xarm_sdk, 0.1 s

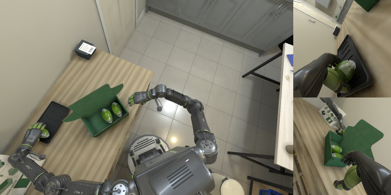R 448 -14 985, 6 20 -98, 25 95 21, 66, tips 15 6 124, 21 87 125, 4 88 126, -12 88 122, -28 90 109. L 538 646 882, 42 17 -89, -72 65 -22, 73, tips 15 -3 124, 21 -91 126, 4 -91 125, -12 -91 121, -28 -91 108. Base. Camera 220 95 1885, 26 -20 -94, -40 -91 9
right.set_servo_cartesian([447.6, -14.1, 984.6, 168.0, 0.1, 165.1])
right.set_gripper_position(585)
right.move_thumb(14.6, 6.2, 124.2)
right.move_index(21.1, 87.1, 125.2)
right.move_middle(4.2, 87.5, 125.8)
right.move_ring(-12.3, 87.9, 121.8)
right.move_little(-27.7, 89.8, 109.1)
left.set_servo_cartesian([537.7, 645.8, 882.2, -166.2, 23.6, -126.5])
left.set_gripper_position(647)
left.move_thumb(15.2, -2.6, 124.4)
left.move_index(21.2, -90.7, 125.6)
left.move_middle(3.9, -90.6, 125.0)
left.move_ring(-12.2, -91.2, 121.5)
left.move_little(-27.6, -91.0, 108.3)
base.move(0.0, 0.0, 0.0)

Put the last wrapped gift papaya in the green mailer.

right.set_servo_cartesian([447.7, -14.2, 984.5, 168.0, 0.1, 165.1])
right.set_gripper_position(588)
right.move_thumb(14.7, 5.5, 124.4)
right.move_index(20.7, 87.1, 125.4)
right.move_middle(4.2, 87.3, 125.8)
right.move_ring(-12.2, 88.0, 121.8)
right.move_little(-28.0, 89.5, 109.0)
left.set_servo_cartesian([538.1, 645.4, 882.0, -166.2, 23.6, -126.5])
left.set_gripper_position(570)
left.move_thumb(15.2, -7.6, 124.4)
left.move_index(21.2, -86.7, 125.7)
left.move_middle(3.9, -85.6, 125.0)
left.move_ring(-12.2, -86.2, 121.4)
left.move_little(-27.6, -84.0, 109.3)
base.move(-0.1, 0.1, 0.0)
